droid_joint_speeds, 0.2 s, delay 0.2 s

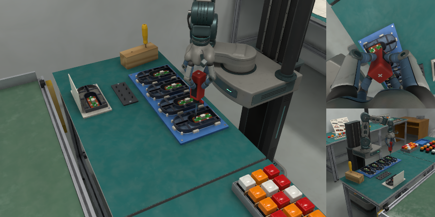R joints 45 -98 -3 118 0 65 125, 357 122 1008, 0 0 -100, 31 -95 0, 36, tips 0 -27 156, 26 0 157, 0 27 156, -28 0 156. Torso joints 581. Base. Camera 936 941 1675, -37 -69 -62, -88 47 -1

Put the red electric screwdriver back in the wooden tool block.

[0.07, 0.11, -0.26, -0.19, 0.01, 0.48, -0.17, 0.87, 0.000, 0.000, 0.000, 0.000, 0.000, 0.000, 0.000, 0.000, 0.000, 0.000, 0.000, 0.000, 0.000, 0.000, 0.000, 0.00]
